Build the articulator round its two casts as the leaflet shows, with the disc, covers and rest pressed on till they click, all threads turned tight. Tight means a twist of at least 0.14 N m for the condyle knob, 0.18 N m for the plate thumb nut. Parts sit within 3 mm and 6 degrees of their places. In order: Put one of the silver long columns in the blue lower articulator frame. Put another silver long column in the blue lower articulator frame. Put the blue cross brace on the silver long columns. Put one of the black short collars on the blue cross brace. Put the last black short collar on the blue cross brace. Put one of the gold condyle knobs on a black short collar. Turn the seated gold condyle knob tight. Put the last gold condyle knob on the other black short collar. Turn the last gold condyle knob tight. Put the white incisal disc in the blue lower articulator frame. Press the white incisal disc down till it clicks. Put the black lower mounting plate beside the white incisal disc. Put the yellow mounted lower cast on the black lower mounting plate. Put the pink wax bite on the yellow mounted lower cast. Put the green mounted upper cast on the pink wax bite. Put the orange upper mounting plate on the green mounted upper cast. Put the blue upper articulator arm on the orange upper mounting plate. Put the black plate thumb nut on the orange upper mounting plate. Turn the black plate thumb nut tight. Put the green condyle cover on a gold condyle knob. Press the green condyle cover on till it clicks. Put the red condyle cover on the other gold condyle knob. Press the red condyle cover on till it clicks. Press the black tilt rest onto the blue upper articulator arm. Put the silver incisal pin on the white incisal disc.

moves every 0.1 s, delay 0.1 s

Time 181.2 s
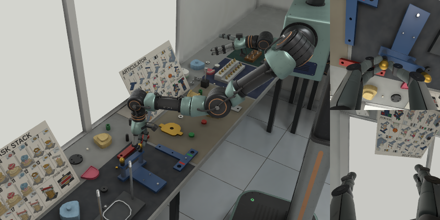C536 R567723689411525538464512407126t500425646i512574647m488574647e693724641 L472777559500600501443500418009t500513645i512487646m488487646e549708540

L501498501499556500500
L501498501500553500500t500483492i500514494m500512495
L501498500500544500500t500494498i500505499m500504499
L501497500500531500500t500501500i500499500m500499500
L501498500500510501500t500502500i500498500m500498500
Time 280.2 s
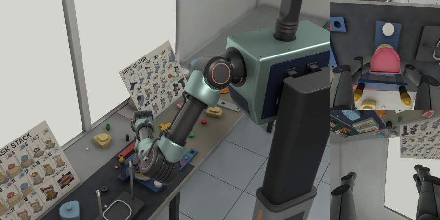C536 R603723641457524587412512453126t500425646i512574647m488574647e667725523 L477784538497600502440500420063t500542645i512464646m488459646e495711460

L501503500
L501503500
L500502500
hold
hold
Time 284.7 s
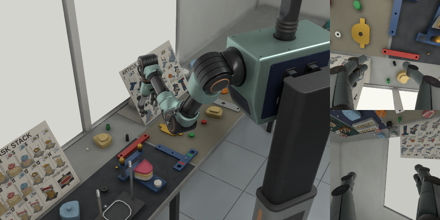C536 R603723641457525587412512453126t500425646i512574647m488574647e667724523 L481760602499600501450500414079t500549646i512452647m488452647e513723533

B507492500
L500500500 B513486500
B518481500
B523475500
B527470499
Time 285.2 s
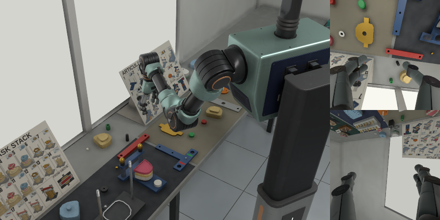C536 R606722649457524587412512453126t500425646i512574647m488574647e671725533 L484760610499600501450500414079t500549646i512452647m488452647e517723543

B532465499
B535462500
B539458500
B543454499
L502499501 B544452499
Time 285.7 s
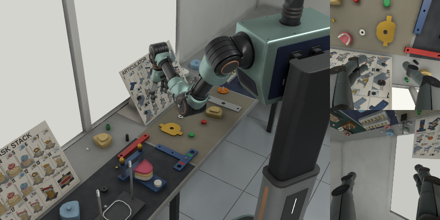C536 R617722674457524587412512453126t500425646i512574647m488574647e683725560 L495760636499600501449500414079t500549646i512452647m488452647e529723569

B546450500
B549448500
B550447499
B549446499
B549446499
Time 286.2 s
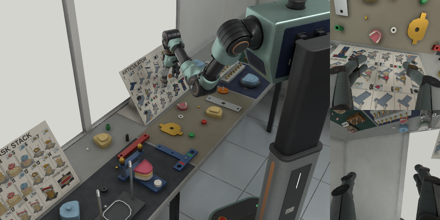C536 R632723709457525587412512454126t500425646i512574647m488574647e698725594 L510760671499600501449500414079t500549646i512452647m488452647e544723604

B549447500
B547449500
B544452499
B542455499
B539458499
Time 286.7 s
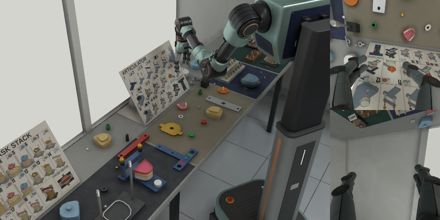C536 R648723744457525587412512454126t500425646i512574647m488574647e712724627 L526760706498600500449499414079t500549646i512452647m488452647e559723638

B536461500
B532465500
B527471500
B523475499
B519480500
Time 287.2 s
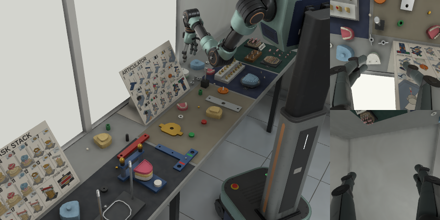C536 R658723767458525587412512454126t500425646i512574647m488574647e722724649 L536760729498600500449499414079t500549646i512452647m488452647e568723660

B514485500
B508491500
hold
hold
hold
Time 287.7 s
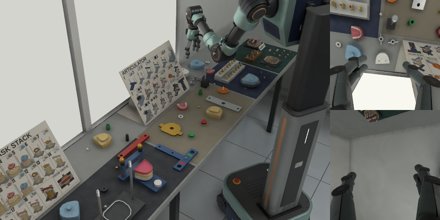C536 R661723774458525587412512454126t500425646i512574647m488574647e724724654 L539760736498600500449499414079t500549646i512452647m488452647e571723665

hold
hold
hold
hold
hold
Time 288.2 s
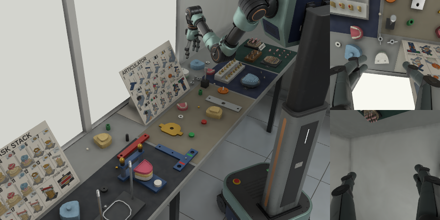C536 R661723774458525587412512454126t500425646i512574647m488574647e724725655 L539760736499600500449500414079t500549646i512452647m488452647e571723666

hold
hold
L497509505500499500500
L494521512500498500500
L492531518500497499500
